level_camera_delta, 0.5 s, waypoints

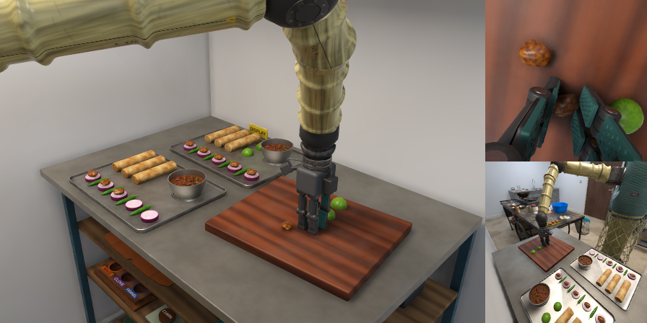R 163 596 915, 0 100 0, 69 0 73, 25. Base. Camera 639, 0 43 90, 100 0 0

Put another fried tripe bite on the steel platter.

R464459510500500500498 B500500500
